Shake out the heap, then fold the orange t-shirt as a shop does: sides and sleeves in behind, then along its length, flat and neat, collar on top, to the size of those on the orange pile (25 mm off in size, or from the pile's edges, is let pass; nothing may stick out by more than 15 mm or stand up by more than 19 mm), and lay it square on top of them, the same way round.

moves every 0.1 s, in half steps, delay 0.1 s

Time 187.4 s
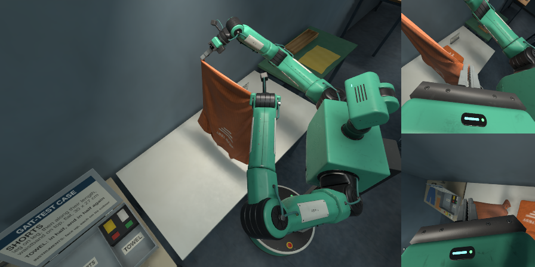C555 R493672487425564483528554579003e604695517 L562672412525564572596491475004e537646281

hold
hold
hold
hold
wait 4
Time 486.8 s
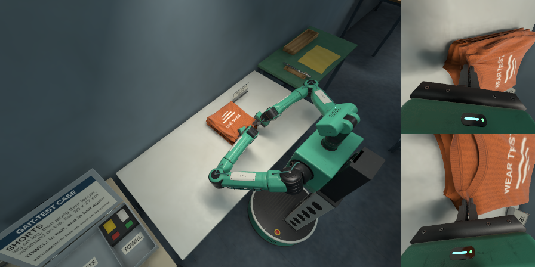C555 R587834499461589525428454551003e686779536 L557835469478588542459453578003e514799373

R501498499503498506500 L500498500504502501500
R501500499505496507500 L500500500507504504500
R499500499505496510500 L500500500510506504500
R500500500506496511500 L500500500512508505500
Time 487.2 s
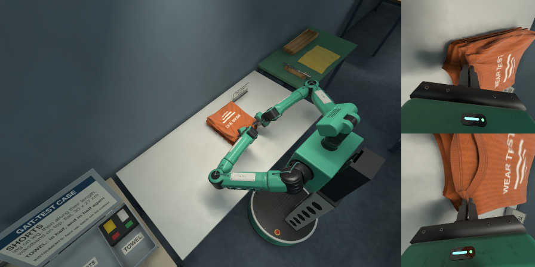C555 R587834499456586526429449549003e688780536 L557835469477586546461449577003e514800371

R500500500509494514500 L500500500516510506500
R500502500511492515500 L500502500517510508500
R499502499509492517500 L500502500516512506500
R499500501508494515500 L499500501516510506500
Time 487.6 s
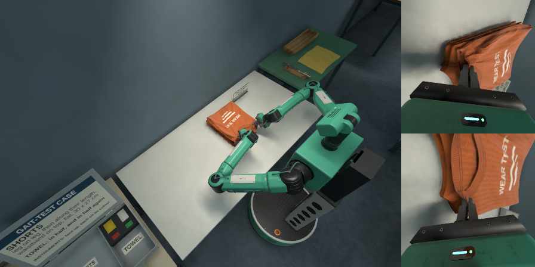C555 R586834499447579529432439542003e693783536 L556836469477579557469439573003e514801364

R500500500509494514500 L500500500516510506500e499500475
R500500500508494512500 L500502500513508507500
R500500500506494511500 L500500500512508505500
R501500499505496510500 L500500500507506504500
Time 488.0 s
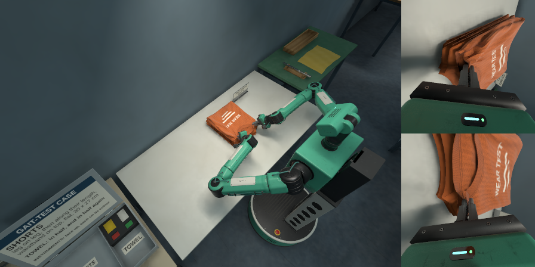C555 R586835500438572531437431535003e697785535 L556836470478572566477431568003e513802359

R501500499503498506500 L500498500506502503500
hold
hold
hold
